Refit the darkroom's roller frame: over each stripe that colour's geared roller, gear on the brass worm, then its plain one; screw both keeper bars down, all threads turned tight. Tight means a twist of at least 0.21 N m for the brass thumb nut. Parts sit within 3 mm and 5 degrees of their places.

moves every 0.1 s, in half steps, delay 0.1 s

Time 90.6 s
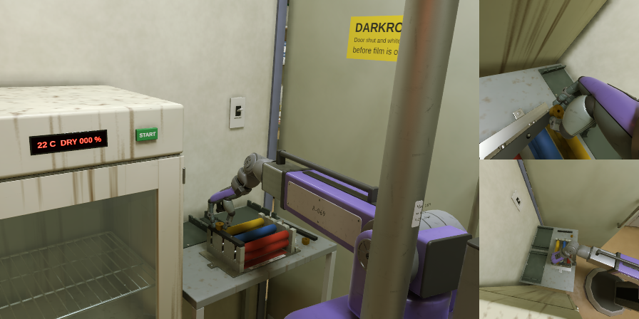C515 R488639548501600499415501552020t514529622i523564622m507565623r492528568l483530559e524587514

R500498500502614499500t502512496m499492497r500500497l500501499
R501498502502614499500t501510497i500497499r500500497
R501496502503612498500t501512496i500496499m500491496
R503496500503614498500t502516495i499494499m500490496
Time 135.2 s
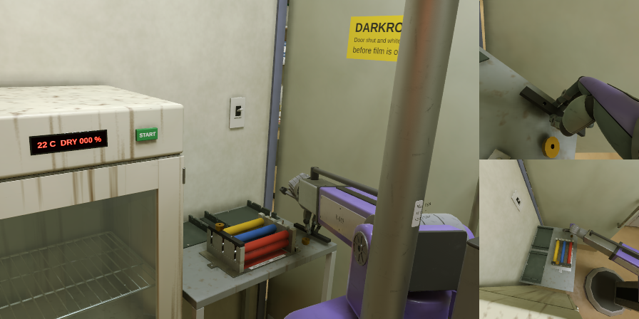C515 R569658590497600508577498563013t515533622i523561623m506561623r492529572l484530563e555606542

R423430461526502501500r500499496l500500498
R419430462518500502500r500499496l500501498
R420430466506500501500
R420430466494500499500r500500496l500501499
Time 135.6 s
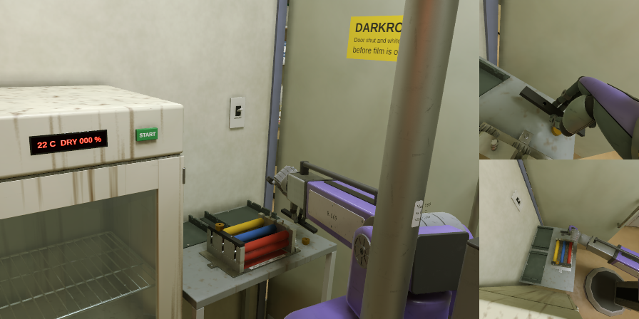C515 R554645584497597523578488562013t515533622i523561623m506562623r492528568l484530559e544598529

R422432470483500500500
R427444473476500500500r500500497l500501499
R446478482474500501500
R466508490478500501500
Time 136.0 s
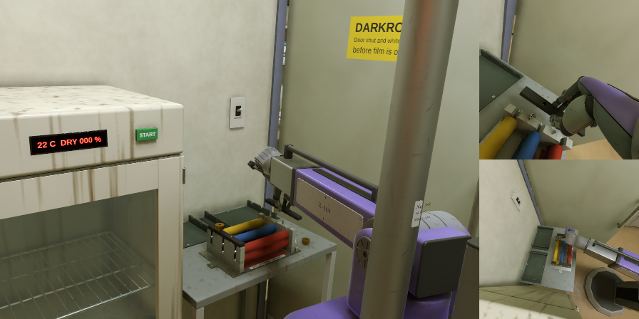C515 R539633578497599512578495562013t515533622i523561623m506562623r492528566l483531557e531585527

R485514496487500499500r500501497
hold
R503498498498500501500
R503498498
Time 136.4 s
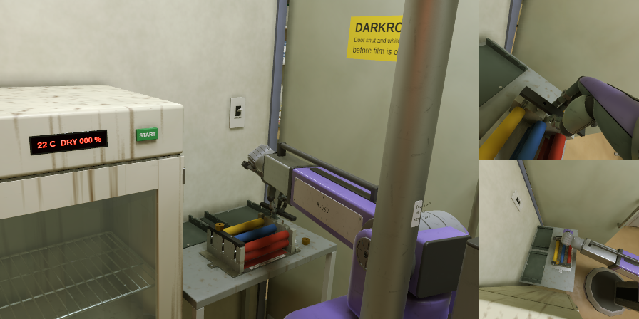C515 R536635577498600504578499562013t515533622i523561623m506562623r492529564l483531557e526585531

hold
hold
R500502500500500497500
R499506498502500496500
R499510498504500495500
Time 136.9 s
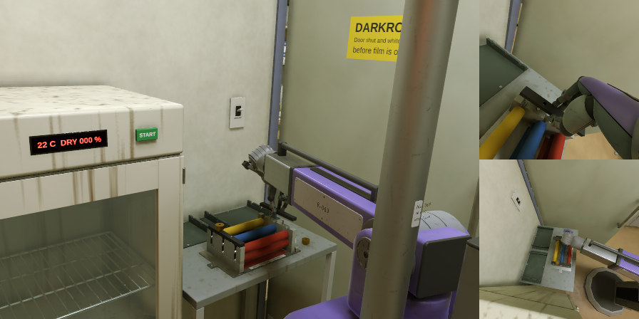C515 R536635577497600504578499562013t515533622i523561623m506562623r492529564l483531557e527585531

R500510497
R502512499
R502512499
R502510499
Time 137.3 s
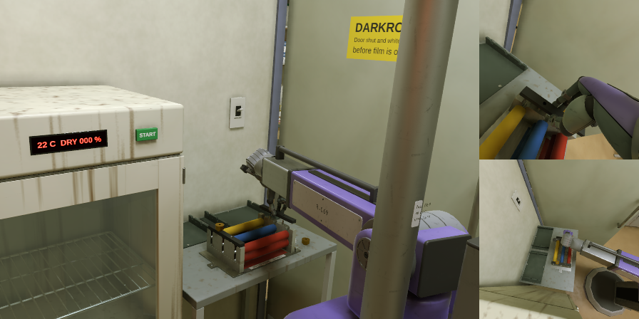C515 R536638577500600506578497562013t515533622i523561623m506562623r492529564l483531557e526588530

R502510499
R502510499
R502510499
R502510499
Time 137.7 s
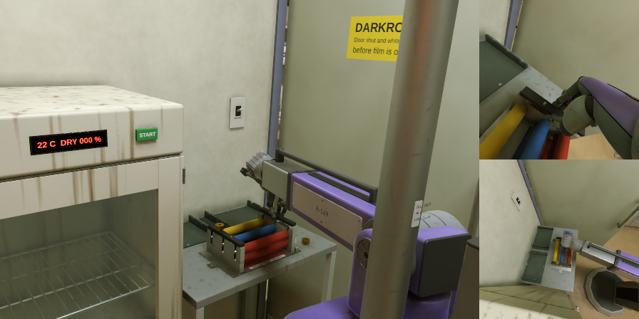C515 R536640577500600506578497562013t515533622i523561623m506562623r492529564l483531557e526590530

R502512499
R502510499
R502506499
hold
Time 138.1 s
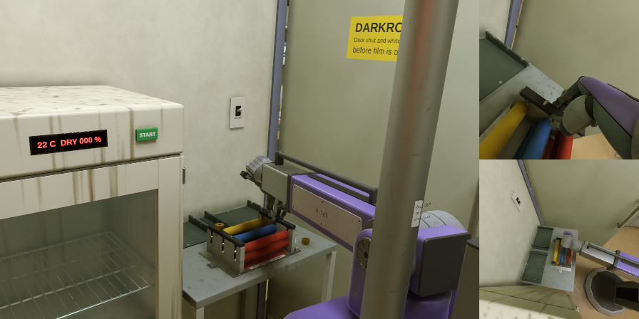C515 R536643577500600506578497562013t515533622i523561623m506562623r492529564l483531557e526592530

Rt501517494m500492496
hold
hold
R502500499498500501500t501509497i499496499m500496498r500500499
